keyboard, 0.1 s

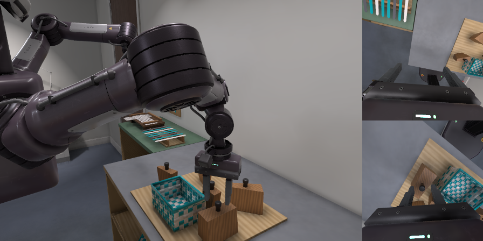R 87 381 578, 0 100 0, -92 0 38, 44. L -197 203 1050, 0 100 0, 61 0 -79, 110. Base. Camera 508, -1 28 96, 100 2 0

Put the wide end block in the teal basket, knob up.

R> f7 x12
